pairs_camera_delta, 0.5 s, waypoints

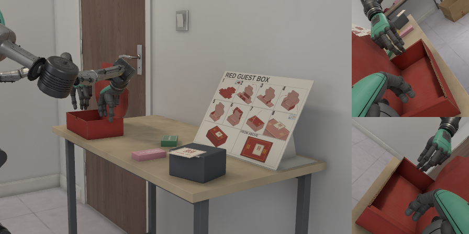R -256 -5 1718, -7 96 28, -50 -28 82, 56, tips 15 9 125, 24 80 126, 6 79 126, -10 40 64, -21 39 59. L -400 -44 1918, 8 99 8, -64 -1 77, 56, tips 15 -11 124, 24 -82 125, 7 -82 125, -10 -40 65, -21 -39 59. Base. Camera 1146, 1 -98 -18

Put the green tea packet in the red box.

R: position x=+8 y=-19 z=-60 rotation rx=-2.1 ry=+31.2 rz=+7.0 grip=+24 thumb thumb_x=+0 thumb_y=-9 thumb_z=+0 index index_x=+0 index_y=+14 index_z=+0 middle middle_x=+0 middle_y=+15 middle_z=+0 ring ring_x=+0 ring_y=+0 ring_z=+2 little little_x=+0 little_y=+0 little_z=+0 | L: position x=-54 y=-39 z=+17 rotation rx=+0.4 ry=-28.0 rz=-2.3 grip=+23 thumb thumb_x=+0 thumb_y=+11 thumb_z=+0 index index_x=+0 index_y=-12 index_z=+0 middle middle_x=+0 middle_y=-12 middle_z=+0 ring ring_x=+0 ring_y=+0 ring_z=+0 little little_x=+0 little_y=+0 little_z=+0 | base forward=+0 left=+0 turn_left=+0.0
